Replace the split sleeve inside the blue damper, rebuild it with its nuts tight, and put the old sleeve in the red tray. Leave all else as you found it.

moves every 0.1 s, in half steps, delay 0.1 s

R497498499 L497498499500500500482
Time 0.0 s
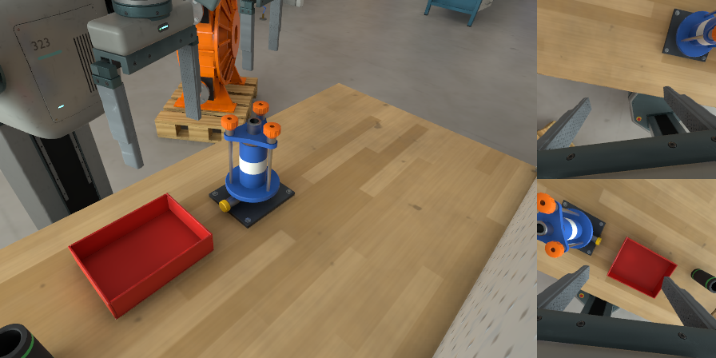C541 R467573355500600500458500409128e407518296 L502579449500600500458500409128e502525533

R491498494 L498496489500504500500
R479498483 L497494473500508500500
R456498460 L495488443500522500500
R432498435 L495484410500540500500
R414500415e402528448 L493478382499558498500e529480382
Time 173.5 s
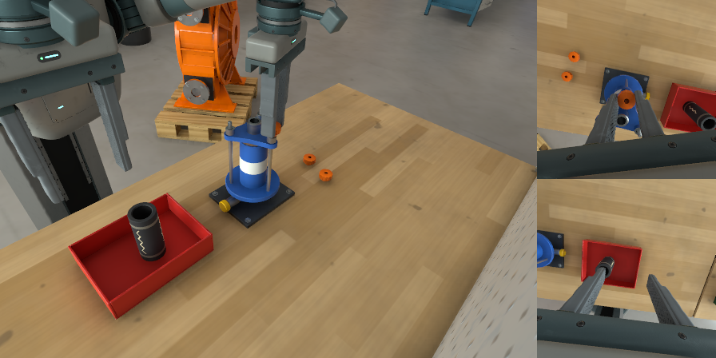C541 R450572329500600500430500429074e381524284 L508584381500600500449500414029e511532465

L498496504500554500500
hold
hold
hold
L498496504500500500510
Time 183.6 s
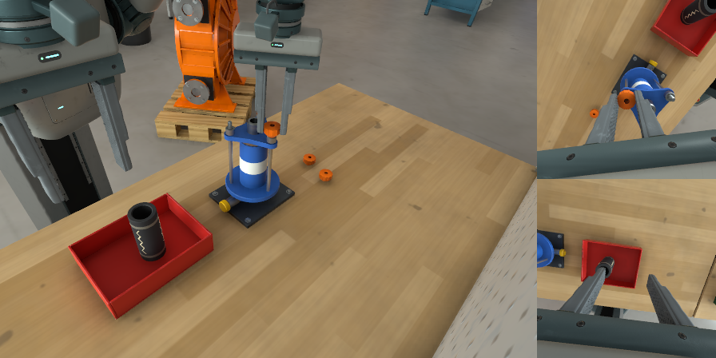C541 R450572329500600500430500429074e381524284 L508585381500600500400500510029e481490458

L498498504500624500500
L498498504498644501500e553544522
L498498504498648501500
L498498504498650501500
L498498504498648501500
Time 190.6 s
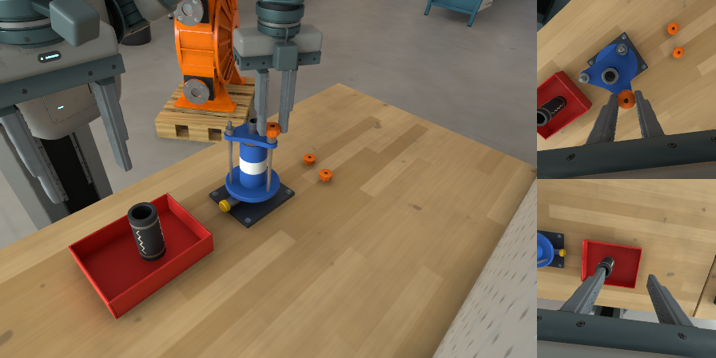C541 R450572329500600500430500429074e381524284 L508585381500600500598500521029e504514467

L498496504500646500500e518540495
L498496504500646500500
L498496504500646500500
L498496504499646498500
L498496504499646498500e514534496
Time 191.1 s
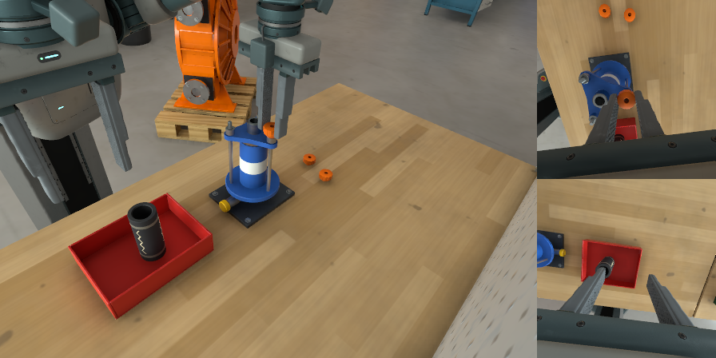C541 R450572329500600500430500429074e381524284 L507585381500600500565500424029e508523467

L498496504499648498500
L499496503499648498500
L499496503499648498500
L499496503499646498500e507526493
L499496503499644498500
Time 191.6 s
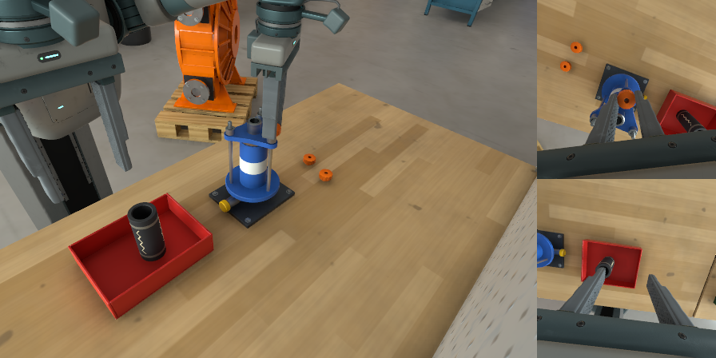C541 R450572329500600500430500429074e381523284 L507585381500600500463500407029e511530465

L499496503499612498500
L499496503499566498500
hold
hold
hold
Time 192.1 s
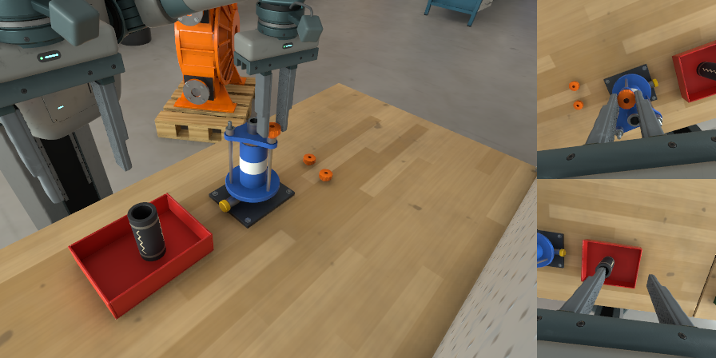C541 R450572329500600500430500429074e381524284 L507585381500600500417500444029e511533465

L499496503500500500510
hold
hold
L498488504
L498470504
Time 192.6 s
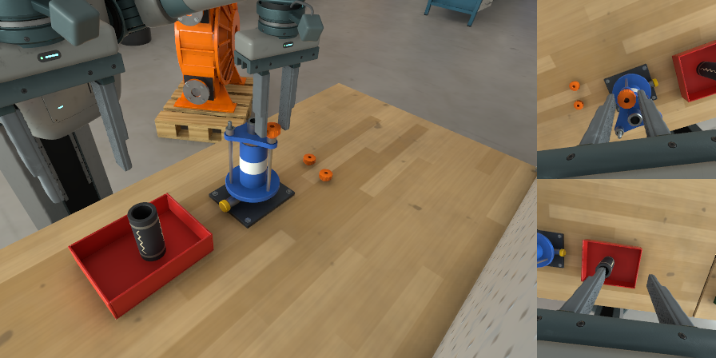C541 R450572329500600500430500429074e381524284 L508585381500600500417500444039e511533465

L506444516499478498500
L520422533499448498531e487446523
L541428561500410500500e489440556
L560450590498382501500e497450582
L571490606498364501500e506478599
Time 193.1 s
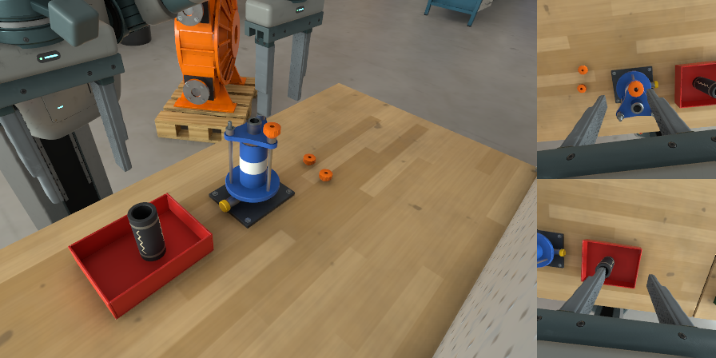C541 R450572329500600500430500429074e381523284 L511573387500600500440500420070e510525469

L576524613498356501500e513500605
L570554605500356500500e513514598
L565576596501356502500e514526589
L555594581500356500500e512532576
L548610571500354500500e513538566
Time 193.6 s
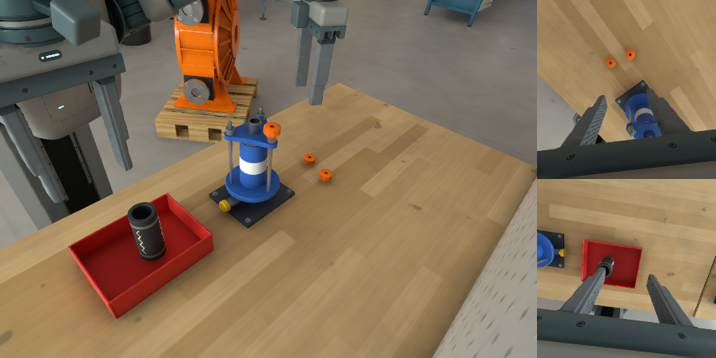C541 R450572329500600500430500429074e381524284 L527581408500600500539500408070e511524490

L539620558500354500500e511540553
L531626546500354500500e513544537
L521630534498358501500e514548524
L514630524500366500500e513546513
L507612514500396500500e512542504
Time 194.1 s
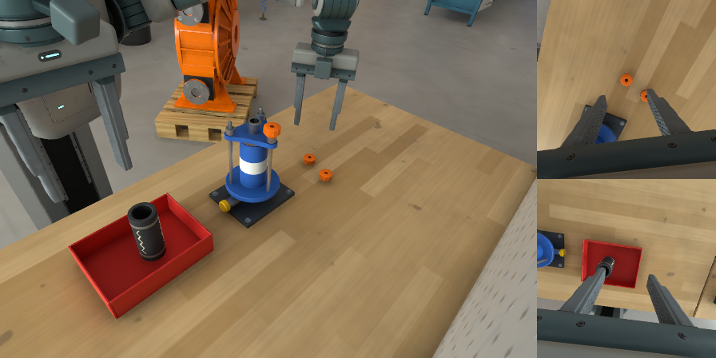C541 R450572329500600500430500429074e381524284 L534608419500600500599500489070e514532502

L503586508500436500500e509534496
L501550504
hold
L498504501
hold
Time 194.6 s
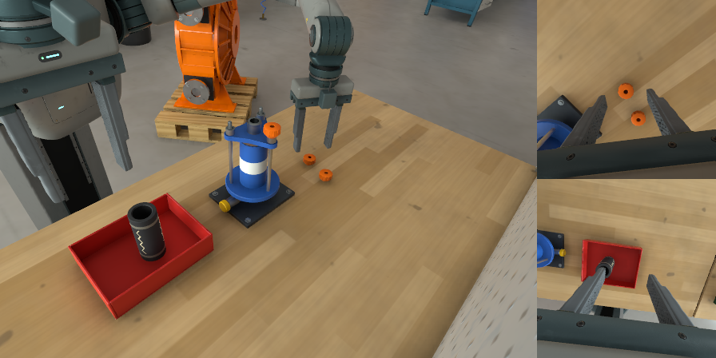C541 R450572329500600500430500429074e381524284 L535622421500600500596500527070e515538502

hold
hold
hold
L498498501
L497498499
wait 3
L498510504500500500476
L499522506
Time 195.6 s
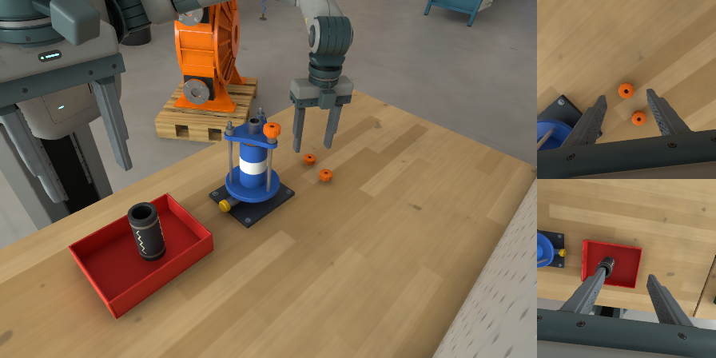C541 R450572329500600500430500429074e381524284 L535622420500600500597500526070e515538502

L497538507
L499546506
L498544504
L499532503
L498518501
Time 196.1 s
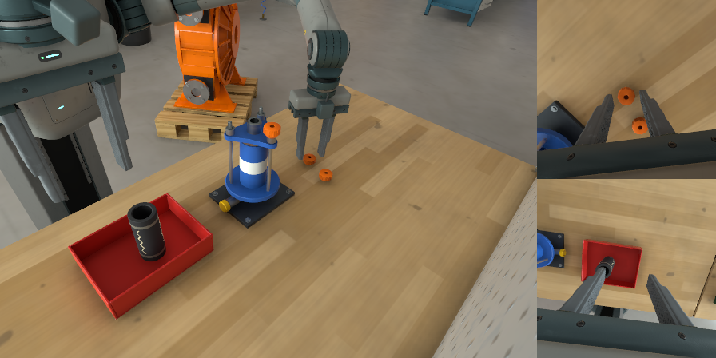C541 R450572329500600500430500429074e381524284 L535630421500600500597500526046e516542502

L498508501
L498502501
hold
L498498501499498498460
L498498501499498498460
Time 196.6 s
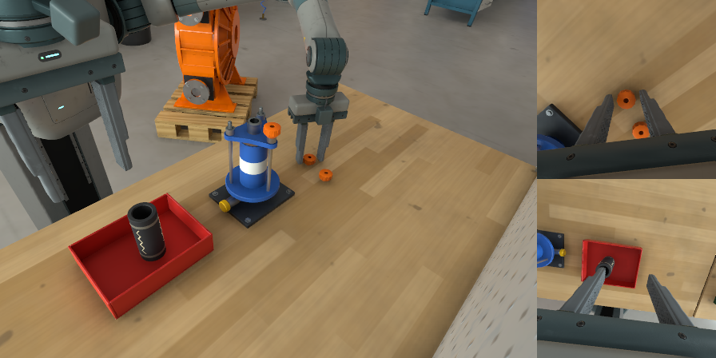C541 R450572329500600500430500429074e381524284 L535633421500600500597500526046e517544502

L498498501500500500460
L498498501500500500490
L498498501500500500490
L498498501500500500490
hold
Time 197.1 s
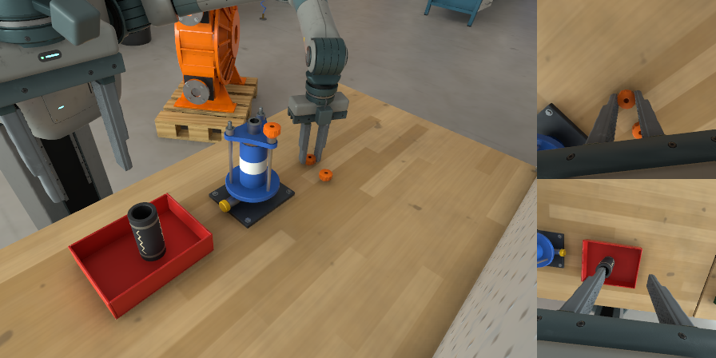C541 R450572329500600500430500429074e381524284 L535633421500600500596500527029e517544502

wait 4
L498484501
L498464501500498500500
L498430501500484500500
L496402501500466500500e487446502
L492382498500442500500e481430501
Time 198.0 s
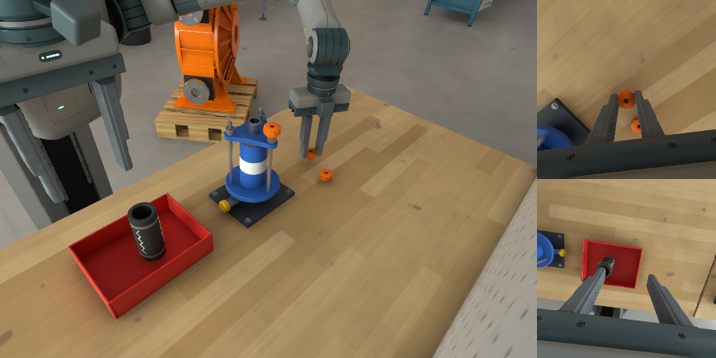C541 R450572329500600500430500429074e381524284 L535626421500600500595500531029e516542502

L487372494500424500500
L479370487500412500500
L472372483500408500500
L462376475500406500500
L453380469500406500500e464416469
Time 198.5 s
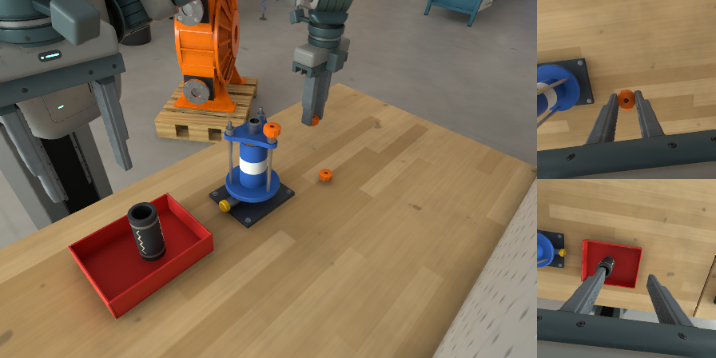C541 R450572329500600500430500429074e381524284 L531599418501600500563500578029e511526502

L443388461501406502500e460414459
L433396454501406502500
L421412447501406502500
L411424439500406500500
L403444435498406501500
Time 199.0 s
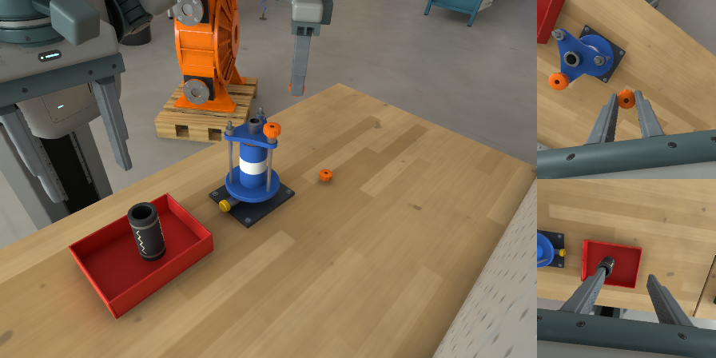C541 R450572329500600500430500429074e381523284 L518577409500600500498500600029e503508494

L397460429498404501500
L394480429498404501500e440436422
L395498426500406500500
L401520432500418500500
L415538441498434501500
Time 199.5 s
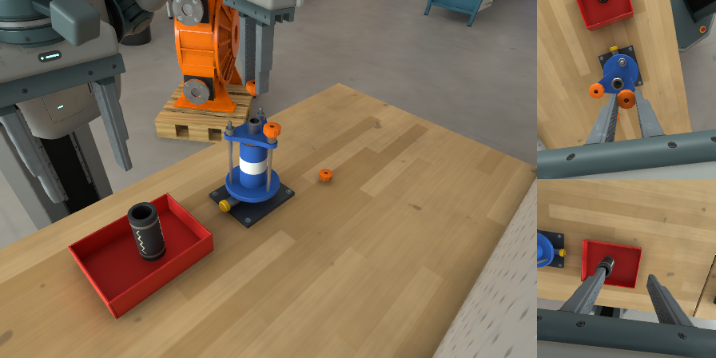C541 R450572329500600500430500429074e381523284 L497572393501600500435500576029e490492479

L444546463498460501500
L469542482
L489528498498494501500
L497512502
hold
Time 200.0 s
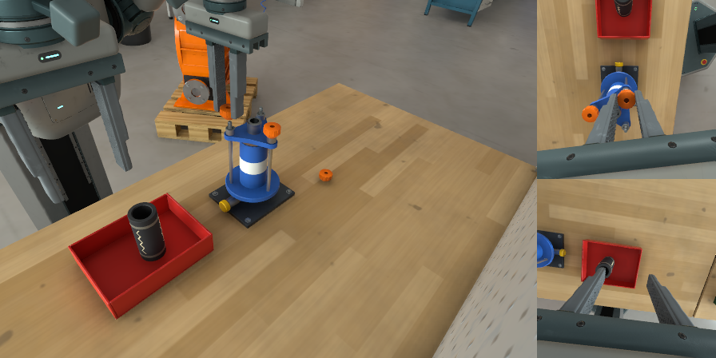C541 R450572329500600500430500429074e381523284 L488580386500600500419500558029e485489469

hold
hold
L499502503
L501506502
L499510503
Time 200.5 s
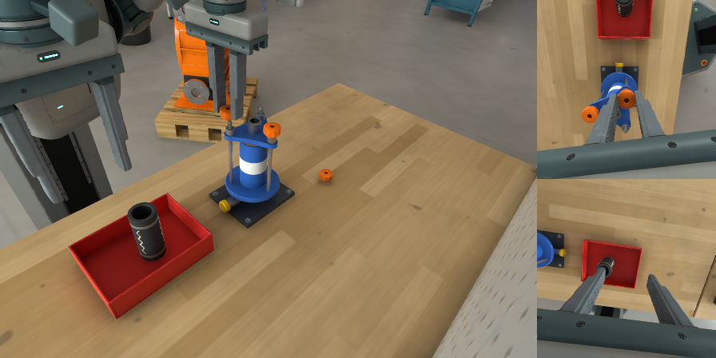C541 R450572329500600500430500429074e381523284 L488580386500600500419500558029e485489469

L499512503
L498512504
L499512503
L498512504
L498510501
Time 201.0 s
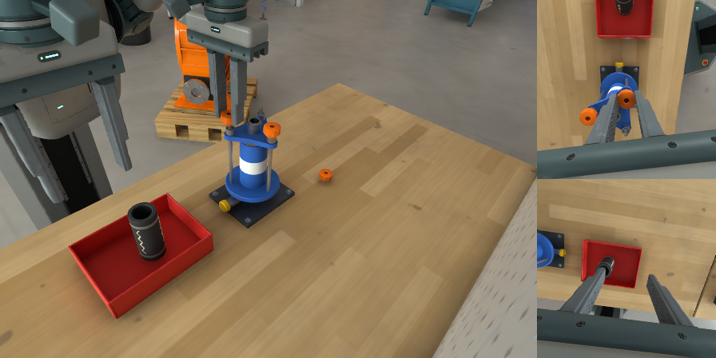C541 R450572329500600500430500429074e381523284 L488583386500600500419500558029e486490468

hold
hold
L497502502500548500500
L497502502500598500500
L497502502500636500500
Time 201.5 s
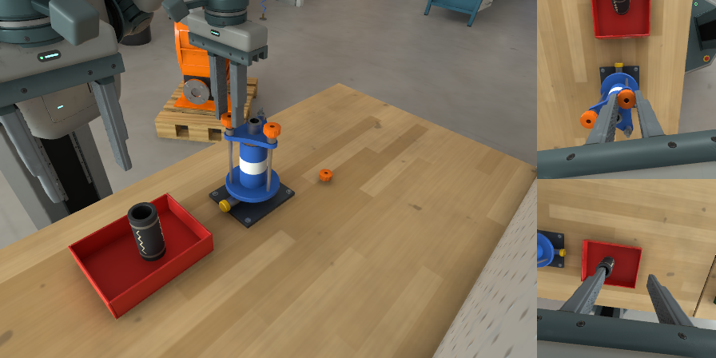C541 R450572329500600500430500429074e381523284 L488584386501600500426500568029e487491468

L497502502500648500500
L497502502500650500500e551562504
L497502502501650502500
L498502501501650502500
L498502501501650502500
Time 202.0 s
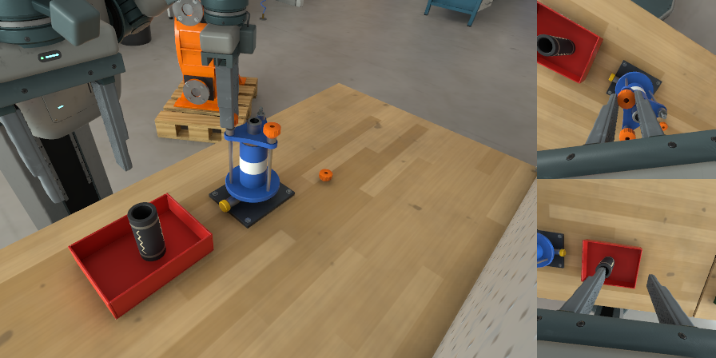C541 R450572329500600500430500429074e381523284 L488584386501600500523500597029e497503470

L498502501500650500500e537558497
L498502501500650500500
L498502501500650500500
L498502501500650500500
L498502501500650500500e523552492
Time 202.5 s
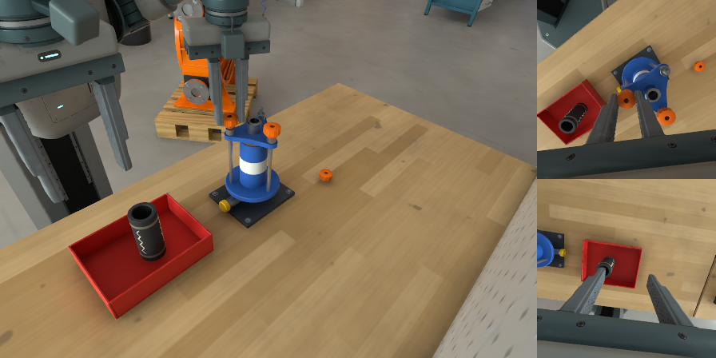C541 R450572329500600500430500429074e381523284 L488584386500600500597500524029e504514470

L498502501500650500500
L498502501500650500500
L498502501500650500500
L498502501500650500500e517546489
L498502501499650498500
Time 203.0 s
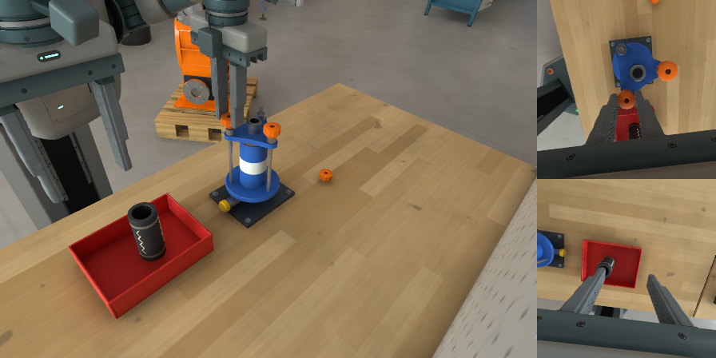C541 R450572329500600500430500429074e381524284 L488584386500600500566500425029e509524468

L498502501499650498500
L498502501500652500500
L498502501500652500500
L498502501500644500500e509538489
L498502501500614500500e503514498
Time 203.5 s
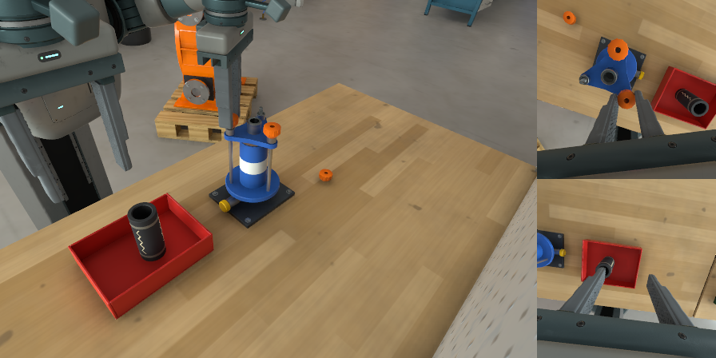C541 R450572329500600500430500429074e381524284 L488584386500600500463500407029e512533466

L498502501500578500510e498490504
L498502501500542500500
L499498503
hold
L501498504498494501500
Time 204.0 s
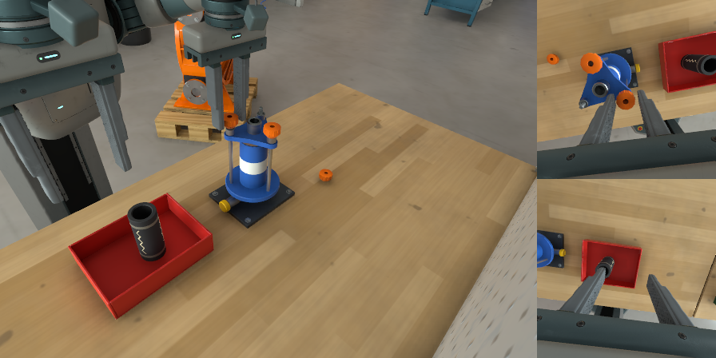C541 R450572329500600500430500429074e381524284 L488585386500600500426500433039e512533465

L499498503498452501500
L498498504500404500500e493474507
L498496504500368500500
L498496504500356500500
L499496503500352500500
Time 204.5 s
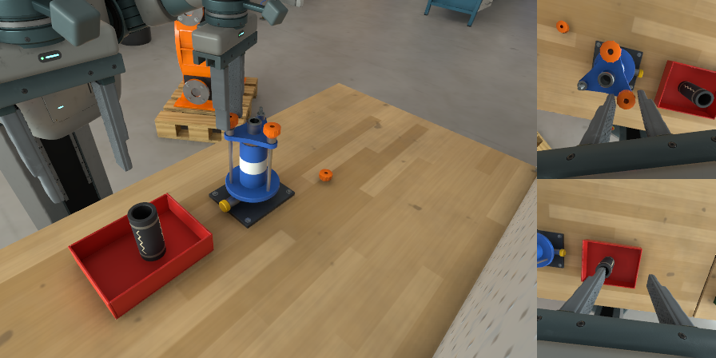C541 R450572329500600500430500429074e381524284 L488584386500600500471500404039e511530467

L499498503500352500500e486460507
L499496503500350500500
L498496501498352501500
L497496502498352501500e481456508
L499498503498352501500
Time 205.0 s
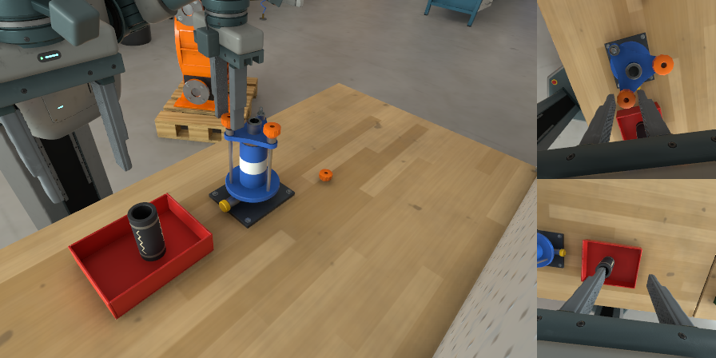C541 R450572329500600500430500429074e381523284 L488584386500600500571500430039e507521468

L498498504500350500500
L499498503500350500500e472450502
L499498503500352500500
L499498503500352500500
L498498504500352500500
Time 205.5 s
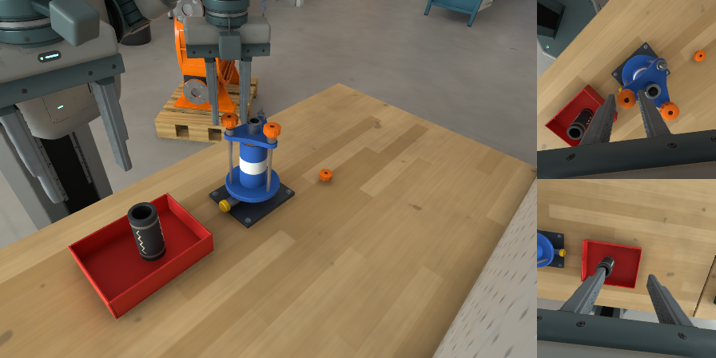C541 R450572329500600500430500429074e381523284 L488584386500600500595500531039e502510470

L498498504500352500500e461446495
L499498503500352500500
L499498503500352500500
L498498501500352500500
L498498501500352500500
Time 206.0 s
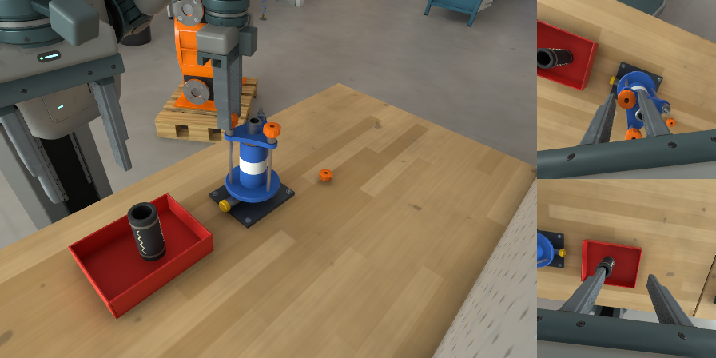C541 R450572329500600500430500429074e381523284 L488584386500600500516500599039e494499469

L499498503500350500500e440444482
L498498504500356500500
L498498504500386500500
L498498504500424500461
L499498503500460500500
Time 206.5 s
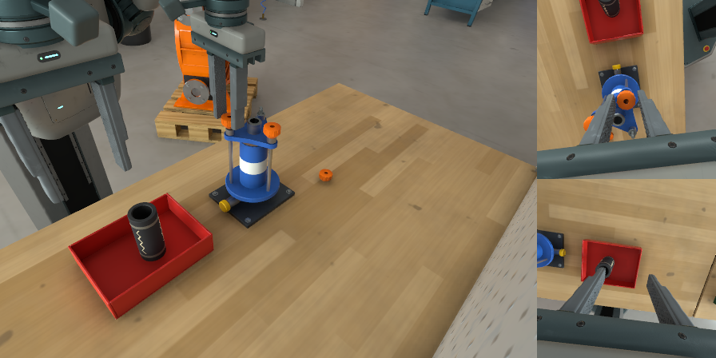C541 R450572329500600500430500429074e381524284 L488584386500600500426500567039e482487466

hold
hold
L498498504500508500500
L498498504500550500500
L498498504500598500500
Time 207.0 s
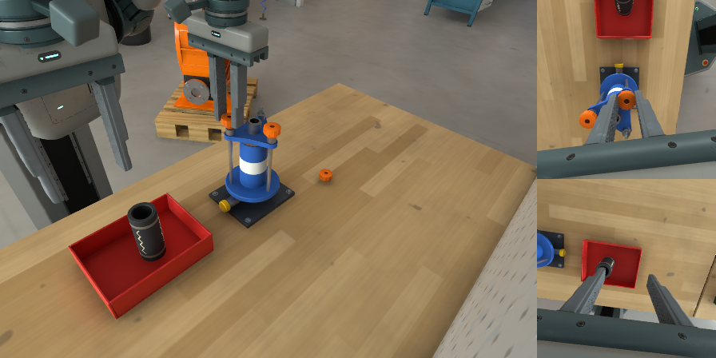C541 R450572329500600500430500429074e381524284 L488584386500600500420500560029e479485465

L499498503500634500500
L499498503500646500500
L499498503499648498500
L499498503500648500500e556560508
L501498502500650500500
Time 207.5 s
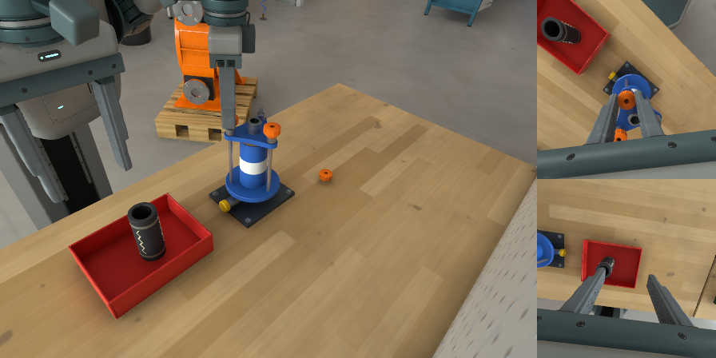C541 R450572329500600500430500429074e381524284 L488584386500600500503500600029e490495469

L501498502498650501500
L500498500498650501500e543560500
L500498500498650501500
L500498500500650500500
L500498500498650501500e534556497
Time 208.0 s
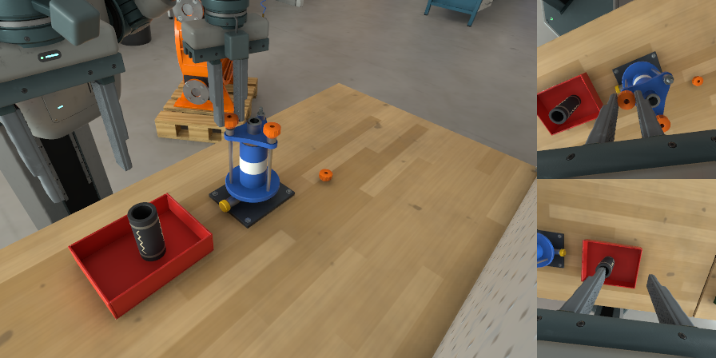C541 R450572329500600500430500429074e381524284 L488584386500600501591500542029e500507470

L499498498498650501500
L499498498498650501500
L497498499498650501500
L497498499498650501500e522550493
L497498499498650501500
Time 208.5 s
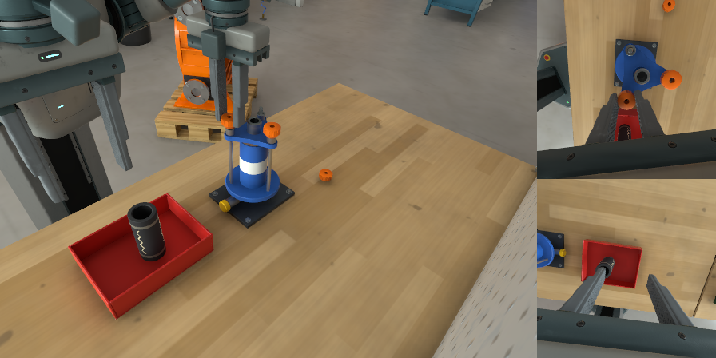C541 R450572329500600500430500429074e381523284 L488584386500600501579500438029e506518469

L496498501500650500500
L496498501500650500500
L496498501500650500500e515546487
L496498501500650500500
L497498502500650500500e511538488
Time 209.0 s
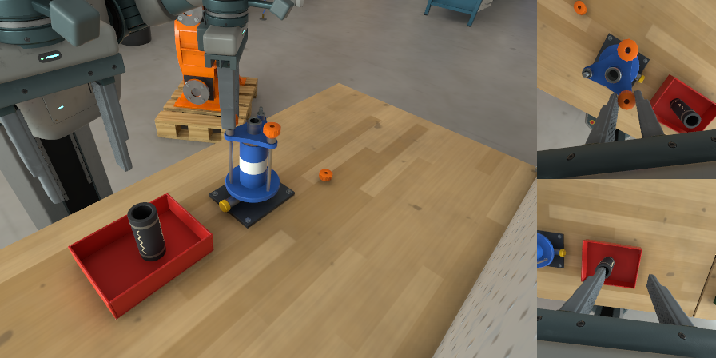C541 R450572329500600500430500429074e381524284 L488584386501600500481500402029e510528467

L497498502500650500500
L495498503500644500500
L496498505500602500500
L498498504500554500500
hold
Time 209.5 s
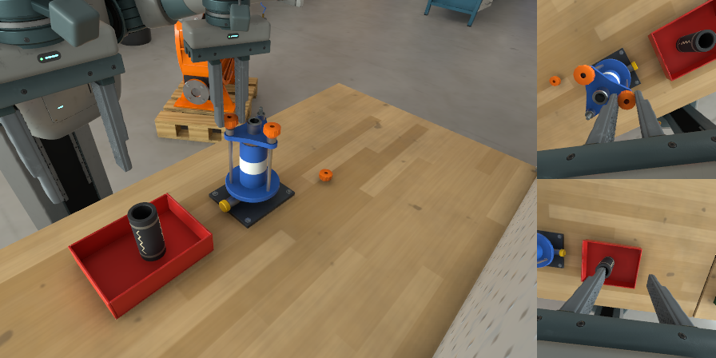C541 R450572329500600500430500429074e381523284 L488584386500600500408500460029e512536465

L498498504500504500500
hold
hold
L498498504500500500510
hold
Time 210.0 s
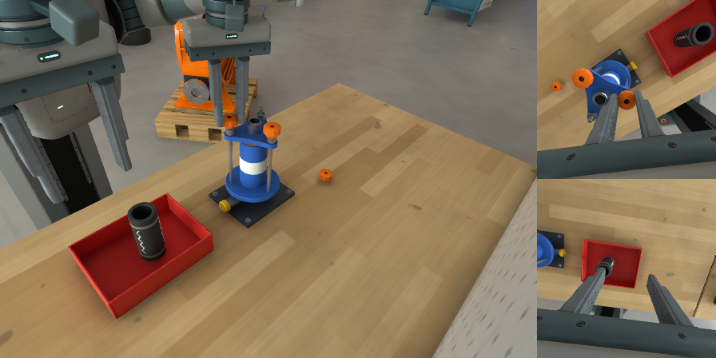C541 R450572329500600500430500429074e381523284 L488584386500600500407500464029e513537465

hold
hold
L499498503500490500500e497486502
L498498504500450500500e489456512
L498498504500404500500
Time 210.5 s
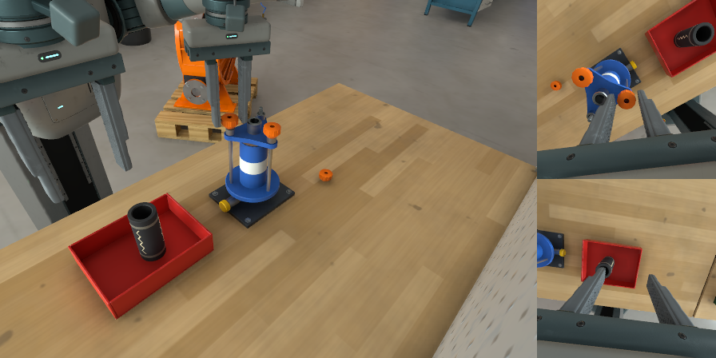C541 R450572329500600500430500429074e381523284 L488585386500600500408500461039e512536465

L498498504500370500500e483444514
L499498503500356500500
L499498503498352501500
L499498503498352501500e484460506
L499498503498360501500
